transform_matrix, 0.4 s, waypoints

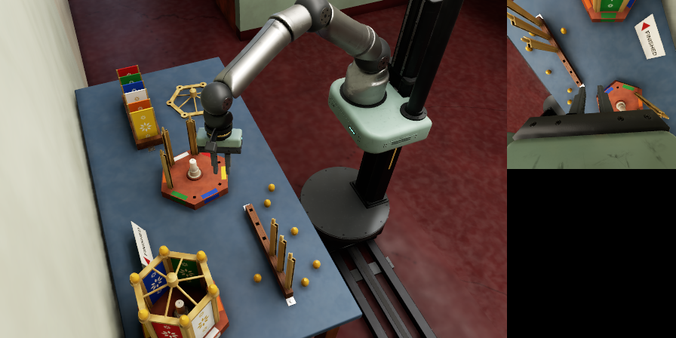R 648 256 269, 4 13 -99, 91 -42 -2, 22. Camera 852 1023 1202, -23 -60 -76, -93 36 0
matrix: 0.416 0.908 0.042 0.648 0.899 -0.418 0.134 0.256 0.139 -0.018 -0.990 0.269; gripper: 0.022

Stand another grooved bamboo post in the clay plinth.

matrix: 0.495 0.869 -0.001 0.566 0.869 -0.495 0.007 0.394 0.005 -0.004 -1.000 0.248
